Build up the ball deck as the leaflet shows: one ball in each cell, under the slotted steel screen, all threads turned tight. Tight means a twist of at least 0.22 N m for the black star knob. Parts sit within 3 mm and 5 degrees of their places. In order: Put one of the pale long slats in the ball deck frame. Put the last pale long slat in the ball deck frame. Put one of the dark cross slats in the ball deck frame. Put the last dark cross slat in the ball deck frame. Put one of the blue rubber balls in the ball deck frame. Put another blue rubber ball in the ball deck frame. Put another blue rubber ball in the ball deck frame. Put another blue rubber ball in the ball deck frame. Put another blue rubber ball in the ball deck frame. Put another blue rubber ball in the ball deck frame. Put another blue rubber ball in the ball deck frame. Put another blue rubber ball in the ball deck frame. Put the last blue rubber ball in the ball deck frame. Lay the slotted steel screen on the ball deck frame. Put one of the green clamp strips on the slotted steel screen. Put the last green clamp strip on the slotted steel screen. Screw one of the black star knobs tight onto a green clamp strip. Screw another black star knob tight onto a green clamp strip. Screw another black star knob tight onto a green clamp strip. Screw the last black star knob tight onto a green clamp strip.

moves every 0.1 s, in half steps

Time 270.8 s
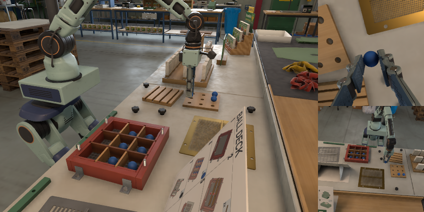C528 R528595465501600500468500405028e453480472

R392498438
R390498439
R389496437
R393496440
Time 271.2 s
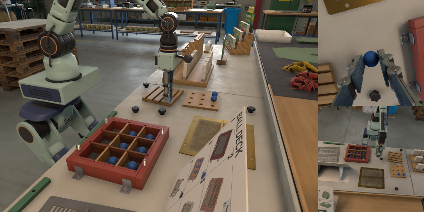C528 R504595451501600500467500405028e438469468

R393498440
R390500439
R392498438
R395498439
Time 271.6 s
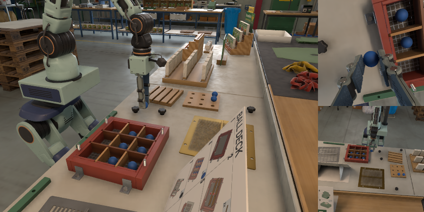C528 R480594438501600500467500405028e423463465

R393500440
R403512446
R417526452
R451546471
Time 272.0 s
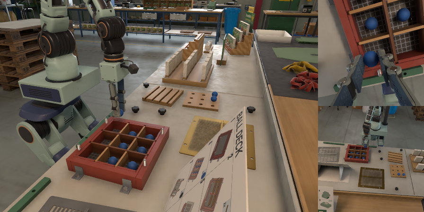C528 R459597427501600500467501405028e415461464

R482562491
R497568499
R501562502500500500500
R501546502
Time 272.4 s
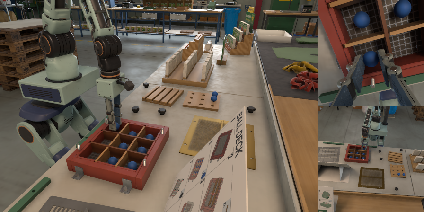C528 R457611426500600500467500405028e424466456

R500532500
R500516500
hold
hold
